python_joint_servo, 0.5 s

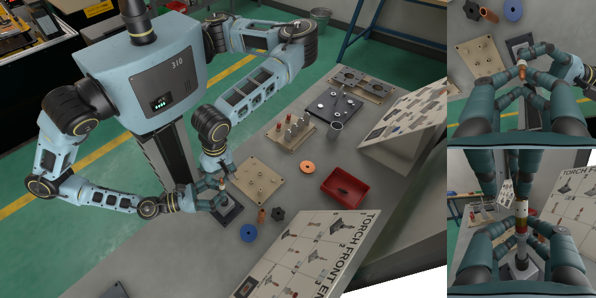R joints -27 39 -22 121 -43 25 152, 356 -49 139, 53 85 1, 85 -53 -1, 10, tips 19 -13 131, 19 13 130, -19 14 131, -19 -13 131. L joints 101 11 -100 109 -82 79 -11, 342 -39 204, 0 0 -100, -29 -96 0, 6, tips 18 12 130, 19 -10 131, -19 -5 128, -19 5 128. Torso joints 762. Base. Camera 621 -243 782, -47 39 -79, 70 72 -6
right.servo_j([-0.472, 0.679, -0.391, 2.107, -0.759, 0.434, 2.655])
right.gripper.move(0.010)
right.move_thumb(0.019, -0.013, 0.131)
right.move_index(0.019, 0.013, 0.130)
right.move_middle(-0.019, 0.014, 0.131)
right.move_ring(-0.019, -0.013, 0.131)
left.servo_j([1.770, 0.194, -1.746, 1.895, -1.428, 1.382, -0.199])
left.gripper.move(0.006)
left.move_thumb(0.018, 0.012, 0.130)
left.move_index(0.019, -0.010, 0.131)
left.move_middle(-0.019, -0.005, 0.128)
left.move_ring(-0.019, 0.005, 0.128)
torso.move(0.762)
base.move(0.000, 0.000, 0.000)

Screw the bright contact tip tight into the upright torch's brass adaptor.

right.servo_j([-0.479, 0.690, -0.388, 2.117, -0.762, 0.425, 2.658])
right.gripper.move(0.000)
right.move_thumb(0.019, 0.010, 0.120)
right.move_index(0.018, -0.025, 0.103)
right.move_middle(-0.020, -0.027, 0.101)
right.move_ring(-0.019, 0.029, 0.094)
left.servo_j([1.716, 0.245, -1.708, 1.877, -1.469, 1.434, -1.613])
left.gripper.move(0.000)
left.move_thumb(0.018, -0.013, 0.116)
left.move_index(0.019, 0.028, 0.102)
left.move_middle(-0.019, 0.024, 0.106)
left.move_ring(-0.019, -0.023, 0.107)
